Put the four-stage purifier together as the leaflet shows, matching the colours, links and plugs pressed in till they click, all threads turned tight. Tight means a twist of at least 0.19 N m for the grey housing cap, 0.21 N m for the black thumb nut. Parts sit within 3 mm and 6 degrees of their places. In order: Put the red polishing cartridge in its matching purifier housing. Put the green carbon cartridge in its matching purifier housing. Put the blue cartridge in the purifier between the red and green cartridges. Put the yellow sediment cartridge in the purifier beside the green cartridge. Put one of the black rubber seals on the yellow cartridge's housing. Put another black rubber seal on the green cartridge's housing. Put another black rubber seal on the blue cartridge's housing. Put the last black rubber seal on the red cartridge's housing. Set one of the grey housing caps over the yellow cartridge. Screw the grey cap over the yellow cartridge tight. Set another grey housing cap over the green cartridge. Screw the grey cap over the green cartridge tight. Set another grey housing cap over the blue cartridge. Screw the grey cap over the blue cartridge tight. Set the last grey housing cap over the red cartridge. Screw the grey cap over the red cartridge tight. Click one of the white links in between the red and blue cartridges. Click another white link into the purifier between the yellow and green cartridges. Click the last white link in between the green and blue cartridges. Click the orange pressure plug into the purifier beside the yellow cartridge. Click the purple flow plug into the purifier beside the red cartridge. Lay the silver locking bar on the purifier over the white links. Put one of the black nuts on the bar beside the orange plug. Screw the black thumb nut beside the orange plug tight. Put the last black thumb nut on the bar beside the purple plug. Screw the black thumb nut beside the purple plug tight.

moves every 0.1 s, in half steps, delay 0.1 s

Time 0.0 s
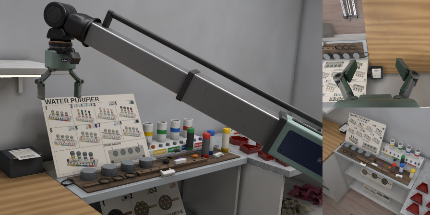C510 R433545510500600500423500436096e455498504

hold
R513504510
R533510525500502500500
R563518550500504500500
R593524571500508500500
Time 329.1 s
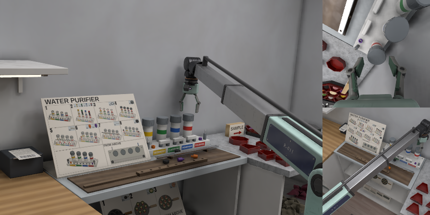C510 R540583709500600500403500526066e548531686

hold
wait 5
R500516500
R498532499
R498544499
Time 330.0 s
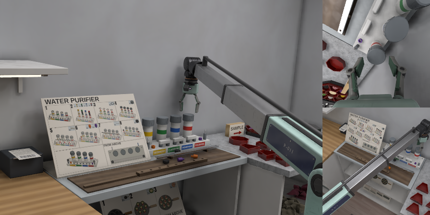C510 R540584709500600500403500526066e548533686

R498542499
R501526498
hold
R500504500
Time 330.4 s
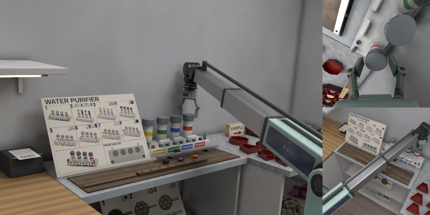C510 R540590709500600500403500526066e548538686

R500502500500500500460
R500502500500500500460
R500500500500500500460
hold
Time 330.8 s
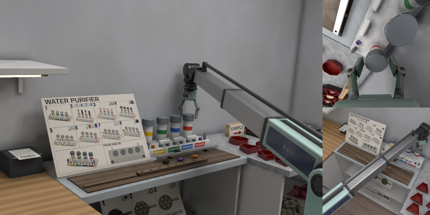C510 R540590709500600500403500526066e548538686

hold
R500500500500500500460
R500500500500500500460
R500502500500500500490
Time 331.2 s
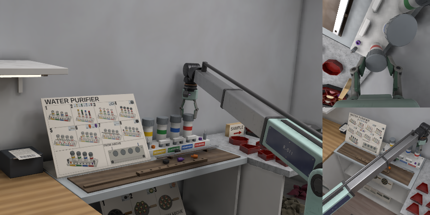C510 R540590709500600500403500526054e548538686

R500502500500500500490
R500502500500500500490
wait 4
R500502500500492500500
R500502500500486500500
R500502500500486500500
R500502500500490500500
hold
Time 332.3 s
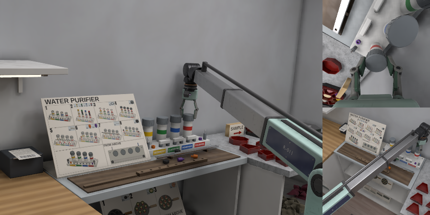C510 R540590709500600500402500520054e548538686

hold
hold
R500502500500530500500
R500502500500556500500
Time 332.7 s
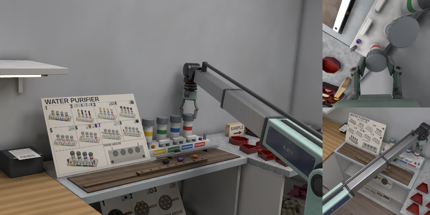C510 R540590709500600500403500522054e548538686

R500502500500556500500
R500500500500538500490
R502500501500520500490
R502500501500510500490
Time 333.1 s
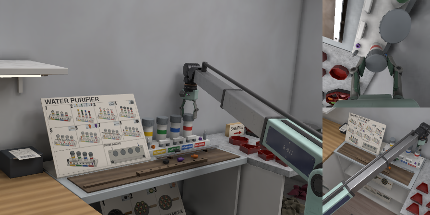C510 R540590709500600500410500543055e548538686

R502500501500506500500
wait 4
R500500500500500500500
R502500501500498500500
hold
hold
hold
R502500501500496500500
hold
hold
hold
R502500501500512500500
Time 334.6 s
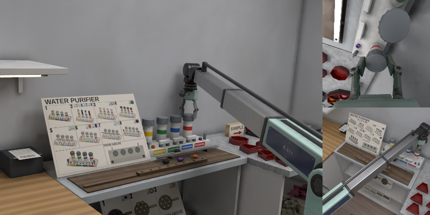C510 R540590709500600500410500544055e548538686

R502500501500524500500
R502500501500526500500
R502500501500520500500
hold
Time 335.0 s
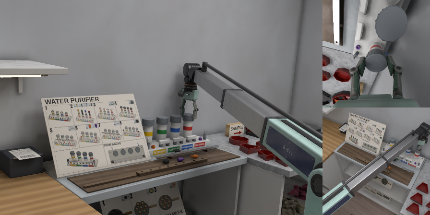C510 R540590709500600500415500552055e548538686

hold
hold
R501500498500504500511
hold
hold
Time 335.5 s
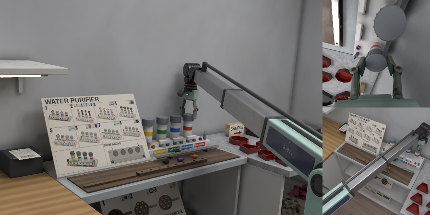C510 R540590709500600500415500553057e548538686

R500500500
hold
hold
hold
R499480497
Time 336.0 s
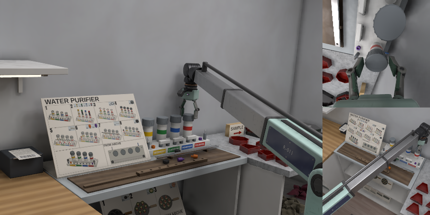C510 R540590709500600500416500554066e549538686

R499460493501502503500
R501456472499512513500
R504468445499524523500
R509490406495540541500
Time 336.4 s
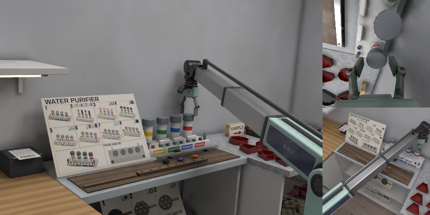C510 R540585707496600500418497557066e551533682

R511504374491552555500
R513512351485558565500
R512514342479562569500
R513516340471560570500
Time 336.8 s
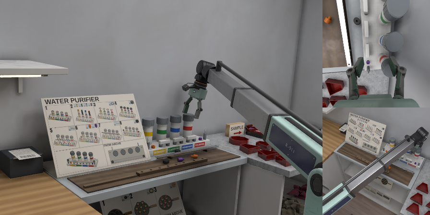C510 R542585687467594500442479578066e570538660

R513516340464558572461
R513516340458554571500
R513518344454548570500
R512538361458540562500
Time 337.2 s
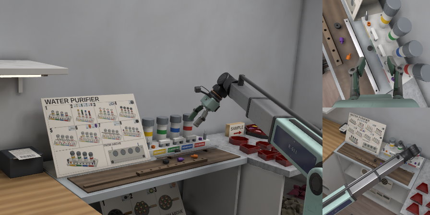C510 R544588660432574500480481596036e590553632

R511562385462530551500
R508594423474520534500
R504614456484510521500
R502604481
